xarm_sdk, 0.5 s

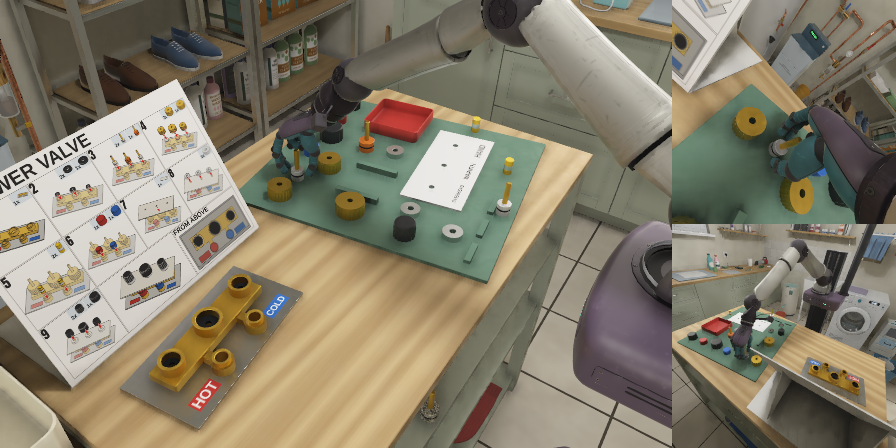R 763 -72 896, 0 0 -100, 97 26 0, 36, tips 15 21 124, 24 72 125, 6 73 125, -10 40 66, -22 39 60. Base. Camera 115 682 1577, 45 -62 -64, -81 -59 0
arm.set_servo_cartesian([762.7, -72.3, 896.2, -179.9, -0.1, 105.1])
arm.set_gripper_position(322)
arm.move_thumb(14.6, 21.2, 124.2)
arm.move_index(23.5, 72.4, 125.4)
arm.move_middle(6.4, 72.9, 125.1)
arm.move_ring(-9.8, 40.4, 66.0)
arm.move_little(-21.7, 39.4, 59.7)
base.move(0.0, 0.0, 0.0)

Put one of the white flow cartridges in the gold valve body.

arm.set_servo_cartesian([762.5, -72.1, 895.3, -179.9, -0.1, 105.1])
arm.set_gripper_position(216)
arm.move_thumb(14.7, 27.7, 124.2)
arm.move_index(23.6, 65.2, 125.4)
arm.move_middle(6.4, 65.7, 125.1)
arm.move_ring(-9.9, 40.4, 66.1)
arm.move_little(-21.5, 39.4, 59.8)
base.move(-0.1, -0.1, 0.0)
